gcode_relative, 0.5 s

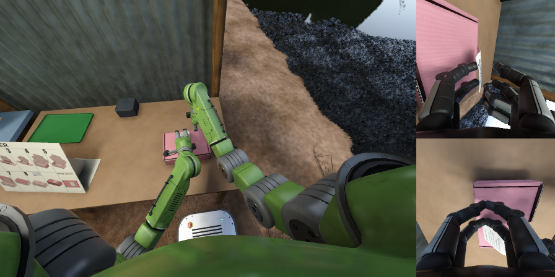R 575 -23 157, 9 0 -100, -100 -2 -9, 0, tips 18 -4 146, 18 5 146, -18 4 146, -18 -6 145. L 508 63 181, 85 10 -52, 51 7 86, 24, tips 18 20 146, 18 -20 147, -18 -20 146, -18 20 146. Base. Camera 101 -9 807, 52 -7 -85, -14 -99 0

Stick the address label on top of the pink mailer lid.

T1 G91 G1 X0.0 Y0.0 Z0.0 A0.0 B0.0 C0.0 S0.4
T2 G91 G1 X-1.5 Y-3.2 Z-9.1 A0.5 B0.0 C-2.5 S23.4
T2 M100 (index) 0.0 1.0 0.0
